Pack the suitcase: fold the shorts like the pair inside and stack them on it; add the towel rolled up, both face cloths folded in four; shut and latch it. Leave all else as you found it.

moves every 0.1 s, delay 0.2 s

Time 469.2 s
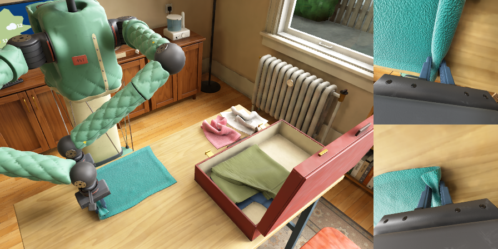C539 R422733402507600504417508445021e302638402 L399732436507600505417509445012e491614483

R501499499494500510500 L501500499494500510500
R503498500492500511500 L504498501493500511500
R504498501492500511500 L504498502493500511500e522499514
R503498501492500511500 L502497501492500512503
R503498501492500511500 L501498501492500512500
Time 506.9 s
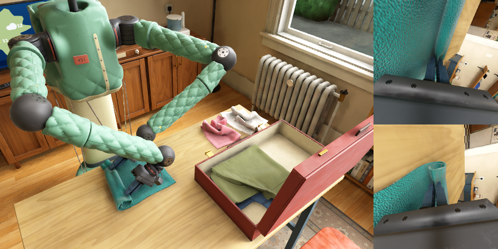C539 R445729417430554453455416470006e388626413 L422729451430554453455416470006e549641541

hold
hold
hold
R499500498501500500522 L499500499500500499522
R498499497 L498498498
R497497497 L498497497501501500500
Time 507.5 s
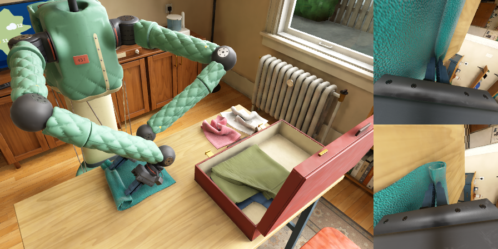C539 R445729417430555453455416469008e388625412 L422729451431554453455416470006e549641541

R497498498 L498498497
R498499497 L498499497
R499499497 L499500498
R501500499 L501500499
R502501501 L502501501
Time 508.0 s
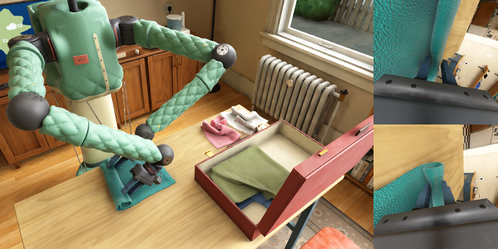C539 R444727416431555453455416469028e386624412 L421727451430555454454416470028e548637538

R506502503 L506501503
R509502505 L509501505
R511501507501500499500 L512501506500500499500
R512500507501500498500 L512501507501500498500
R513499507503500496500 L512499507503500496500
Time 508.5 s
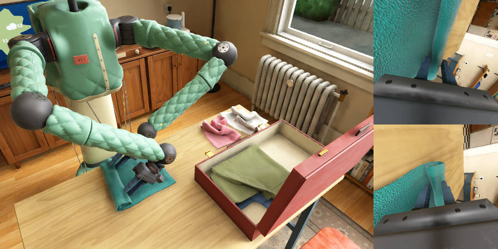C539 R447727419431555454454417469028e389624413 L424727453430555454454416470028e550634541

R511497506505500493500 L511496506505500493500e497461495
R507492503506500491500 L507492504507500491500
R504487502507500489500 L503488501508500489500
R500485499509500488500 L500485498509500487500
R497485497510500487503 L497484497510500486503
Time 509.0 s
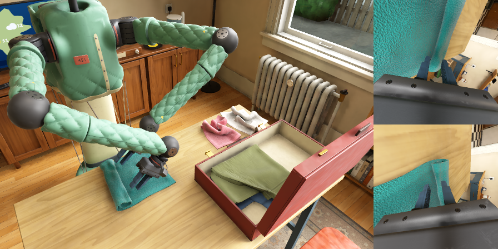C539 R452722422439568459444427462028e384622411 L429722456439568459444426463028e545612535

R493489494509501487500 L494488495509500487500e453432465
R491491493509501487500 L492491492509500487504e452443468
R491494493509500488500 L492494491509500487500e455456472
R491495492509500487500 L491494492509500487500e462469478
R491496492509500487500 L491495493509500487500e475485484
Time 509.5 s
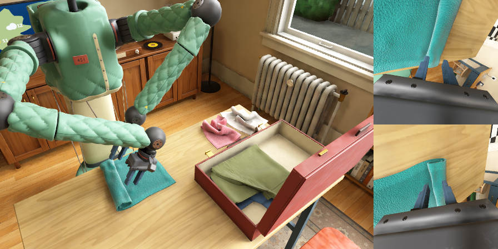C539 R449715420458587472428450451031e363618404 L426716454458586472428450452032e520578516

R492497493508500488504 L492496493509500487503e483497486
R493498493509500488500 L493497492509500487500e484501484
R492500493509500488500 L492499493509500488500e481503482
R491500493509500487500 L491500492509500487500e473496479
R491502493509500487503 L491501493509500487504e464490477
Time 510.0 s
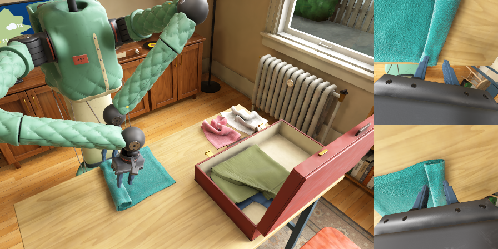C539 R443713416481597488419477445035e339620399 L420713450481597487419477446035e510577507

R491503493509500487500 L491502493508500487500
R491504493509500488500 L492504493508500487500
R492504493508501488500 L492504493509500488500
R493505493508501488500 L493504494508500489500
R496504495505500492500 L496504496505500493500
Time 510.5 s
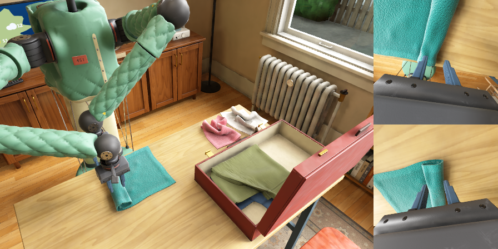C539 R437713412505600504417506444038e316628399 L415714447505600504417506444039e491576494

R499503499502500498503 L499502498
R503501501
R503501500500500500500 L502501500500500500500
hold
hold
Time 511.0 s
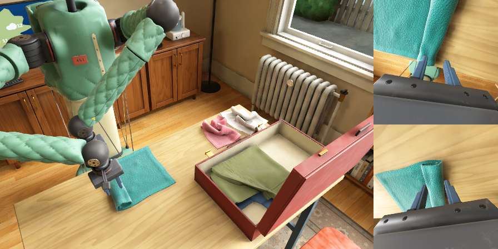C539 R436714411512599508418514445041e311630400 L414714446512599508418514445039e486577491

hold
hold
hold
hold
hold
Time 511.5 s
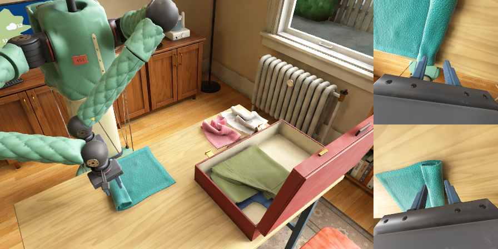C539 R436714411512599508418514445041e310630400 L413714446512599508418515445039e486577491

R502501501 L502501500
R503501501 L502501501
hold
hold
R501502500
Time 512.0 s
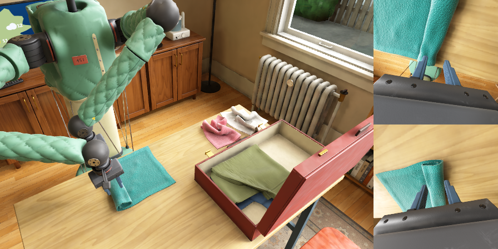C539 R437714412512599508418514445041e311630400 L414714446512599508418515445039e486576491

hold
R501503500 L502503500500500500503
R501505500 L503505500
R501508500 L505508501500500500504e495496499
R501511499 L506510502e496497499
R501513499500500500503 L506512503e497499499
R501513500 L506513503500500501500e498501499
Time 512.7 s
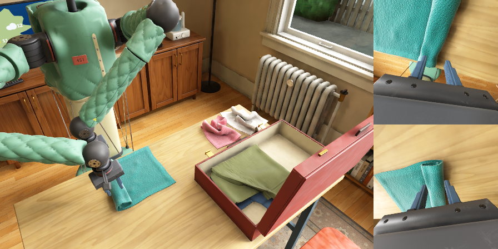C539 R436716412512599508418514445041e311631400 L415716447512599508418515445043e486577491

R501513500500500501504 L505513502500501501504
R501513499e497498500 L504512501
R501513499 L503512500
R501513500 L502513500e494500495
R501513500 L501513500e494502493
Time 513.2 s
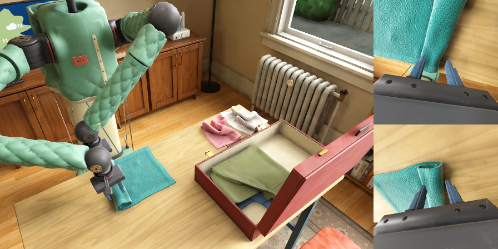C539 R436723412511599508418514445046e312633400 L417723448512599508417514446047e487581490

R501514499 L500514500e500508495
R501515500 L501514500e504513497
R501514500 L501513499e506514498
R501513500 L501513499e502511497
R501510500 L501510500e499505498
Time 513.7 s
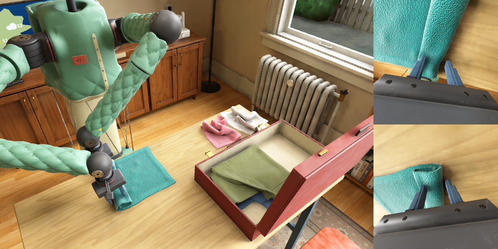C539 R436730412511599508418514445046e314636400 L417729448512599508417514446047e489589488

R501506499 L501506500
hold
hold
hold
R503503500499500500490 L503504501499499501490
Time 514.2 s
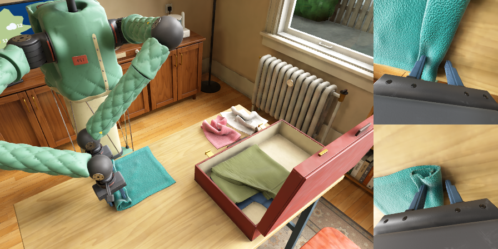C539 R436732412512599508418514445046e314637400 L417731448512599508417514445047e490591487

R504503500499500500480 L504504502499499501480
R506502502 L505504503
R506502503500500500470 L506503502500500501484
R506502503 L507503503e505499503
R506502502500500501491 L507503503500500500491e509502504
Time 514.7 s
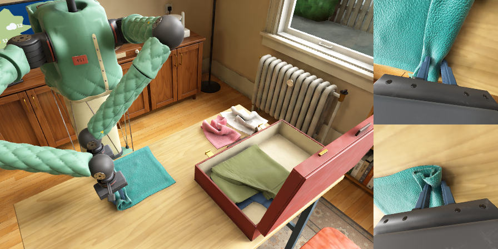C539 R438732413512599508418514445018e315637399 L418732449511599507418514445017e491591488

R507502503500500501491 L506503503500500500492
R506502502500500500494 L505503503500500500495
R504502501500500500494 L504503502500499500495
R502502500500500500495 L503504501500499500495
R502502500500499500495
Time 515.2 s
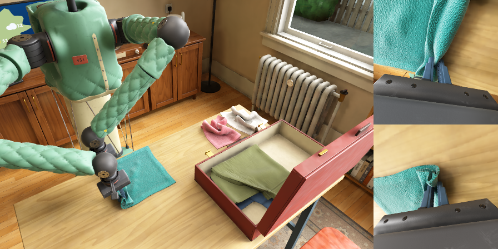C539 R440731414511599508418514445010e318637399 L420731450511599507418513445010e495592489

R502503500500499500495
R502503499500500500500
hold
hold
L502504501
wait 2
R500501498498500502500 L500502500499500503500
R498499497496500505500 L499501499497500506500
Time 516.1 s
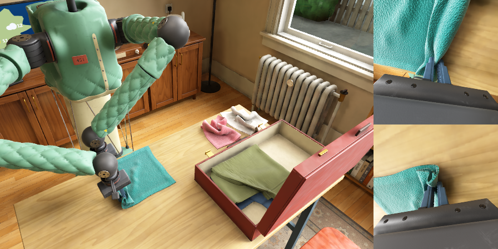C539 R440731414511599508418514445010e318637399 L420731450511599507418513444010e495592490

R497497497494500509500 L498499498495501509500
R497496497492500511500 L496498498494501511500
R499496498492500512500 L497497499493500512500
R500497499492500512500 L500497500492500513500e524499518
R502497500491500512500 L502497500492500513500
